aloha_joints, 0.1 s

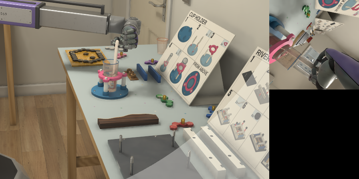R joints 5 87 264 -89 -92 4, 734 -284 189, -69 -72 -2, 72 -69 0, 0, tips 17 37 104, 19 58 104, 7 33 70, -8 29 64, -17 31 56. Torso joints 600. Base. Camera 817 -1889 659, 0 93 -37, 100 2 4
[0.085, 1.515, 0.264, -1.554, -1.601, 0.067, 0.00, 0.017, 0.037, 0.104, 0.019, 0.058, 0.104, 0.007, 0.033, 0.070, -0.008, 0.029, 0.064, -0.017, 0.031, 0.056, 0.600, 0.000, 0.000, 0.000]

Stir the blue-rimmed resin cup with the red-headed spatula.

[0.071, 1.514, 0.245, -1.553, -1.615, 0.070, 0.00, 0.017, 0.039, 0.102, 0.021, 0.052, 0.101, 0.007, 0.033, 0.070, -0.008, 0.029, 0.062, -0.017, 0.031, 0.057, 0.600, 0.000, 0.000, 0.000]
